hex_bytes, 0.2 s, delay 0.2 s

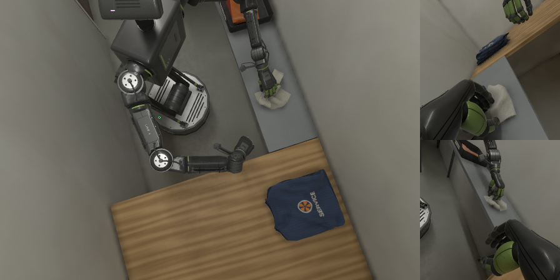R 153 1113 113, 0 100 0, 57 0 82, 24, tips 15 27 125, 21 66 125, 4 66 125, -13 67 122, -28 68 109. L 305 1196 416, 15 95 -28, -43 32 85, 28, tips 15 -25 124, 21 -69 125, 4 -68 126, -12 -69 121, -27 -70 110. Base. Camera 1218, 0 99 13, 100 0 0

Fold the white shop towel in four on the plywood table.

800800800800800800BEA80080080080080080080080080080080080080080080080B81880A7D680E7FCDDC8017D080080082980080083180180082780080183C800800800800
